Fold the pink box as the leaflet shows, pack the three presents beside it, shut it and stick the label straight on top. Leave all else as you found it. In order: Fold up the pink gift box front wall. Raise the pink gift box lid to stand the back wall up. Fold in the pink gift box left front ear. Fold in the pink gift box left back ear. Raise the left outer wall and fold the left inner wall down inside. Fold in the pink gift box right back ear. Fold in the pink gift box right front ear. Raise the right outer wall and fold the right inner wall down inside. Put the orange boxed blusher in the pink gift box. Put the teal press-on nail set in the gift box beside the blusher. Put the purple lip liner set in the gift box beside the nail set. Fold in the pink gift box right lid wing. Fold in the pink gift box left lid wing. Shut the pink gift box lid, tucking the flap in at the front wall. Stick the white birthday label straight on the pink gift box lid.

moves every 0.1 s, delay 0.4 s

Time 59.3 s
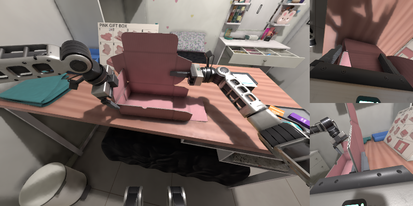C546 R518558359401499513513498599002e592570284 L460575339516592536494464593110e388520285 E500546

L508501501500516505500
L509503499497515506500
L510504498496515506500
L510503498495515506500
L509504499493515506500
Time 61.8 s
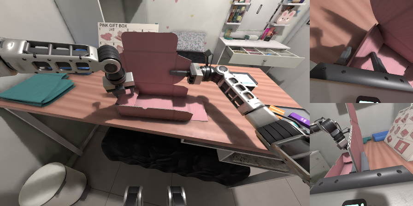C546 R518558361401499511511499599002e590569286 L465582348496593536598496520058e403516297 E500546

L499511504510511509491
L496507502507507508500
L493503502502502504485
L494502501499499497500
L495503501498499493490e490501492
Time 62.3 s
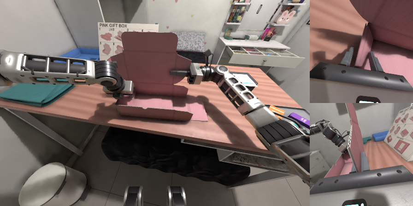C546 R518558361401499511511499599002e590569286 L465586351502585553600503491046e400519295 E500546

R501505499 L499502500498499491490
R501505497 L500501500498499491500
R501505496 L500501500499500496500
L500501501500500502504
R501505498 L500505501501500505500
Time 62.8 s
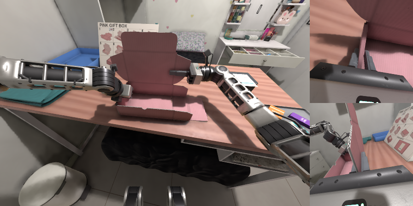C546 R518557361401499511511499599002e590569286 L464587352507582557599502485017e397520293 E500546

L500508501501500504500
L499507500
hold
L499506500500499501500
hold
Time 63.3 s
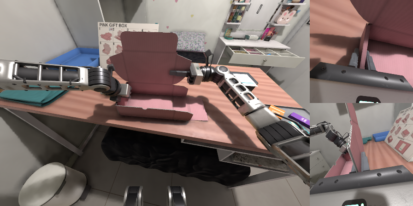C546 R518557360401499511511499599002e591569285 L464588352510582556599498485018e396521292 E500546

L500505500
hold
L499502496500498501500
L498499492500496501500
L498499494
hold
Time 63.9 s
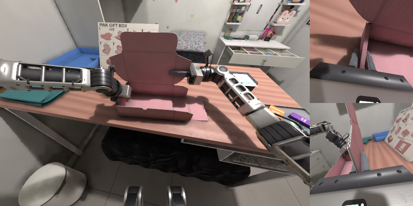C546 R518557360401499511511499599002e591569285 L464588352509582556599500485018e396521293 E500546

L498500500501499500500
hold
hold
L499500500500500500493
hold
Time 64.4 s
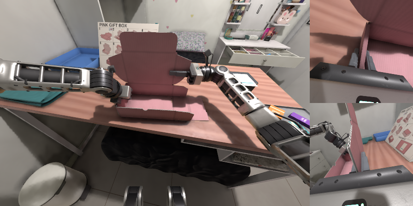C546 R517557360400499510510499600002e590569285 L464588350506582556599500488018e396521293 E500546

L497501501500499501495
L498501501500499501496
L499501500500500500497
hold
L499501500500501500497
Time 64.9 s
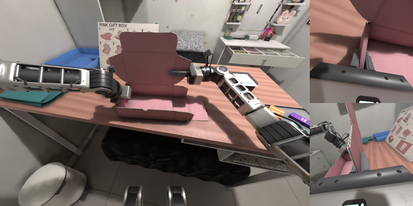C546 R517557360400499510510499600002e590569285 L464588349507582557599500488013e396521292 E500546

hold
L499501500500501501500
L498503500501501506500
L497506500501501511500
L495509501501500514504e518495513
L493512501502499518500e522496516
L492514501501498517504
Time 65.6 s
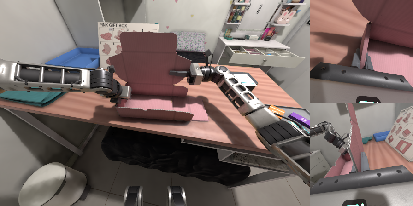C546 R517557360401499510510499599002e591569285 L463588350505582557599501489009e396521293 E500546

L492515501501497514504
L493515501501497512504
L493515501500497510504
hold
L493515501500497509504
